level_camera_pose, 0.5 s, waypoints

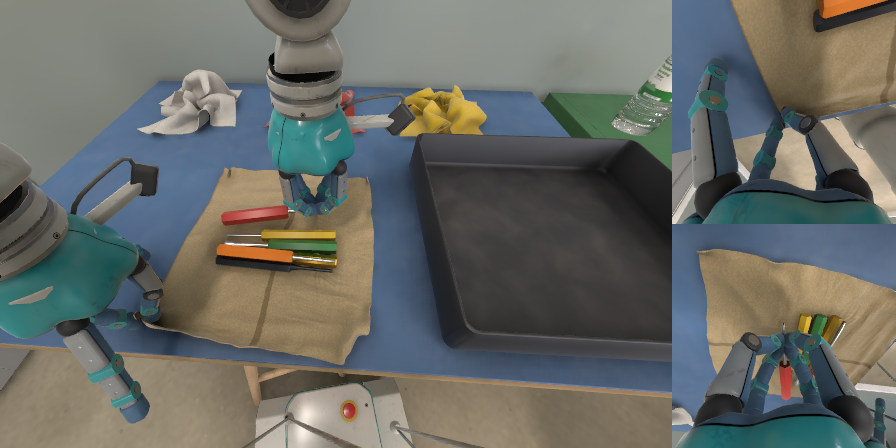R -25 235 218, 0 100 -1, -62 -1 -78, 0, tips 0 -6 121, 6 0 122, 0 7 122, -6 0 122. L -194 255 86, 0 100 -1, 91 0 42, 0, tips 0 6 126, 76 0 122, 0 -7 128, -84 0 118. Base. Head -9 52. Camera 277, 0 79 62, 100 0 0
R494559304500600499438499422000t500500500i500500500m500500500r500500500 L451564271500600499591500542000t500500500i500500500m500500500r500500500 B500500500 E500500

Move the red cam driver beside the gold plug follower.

R494557302500600499435499424000t500518487i472500477m500473478r528500477 Lt500480487m500529482
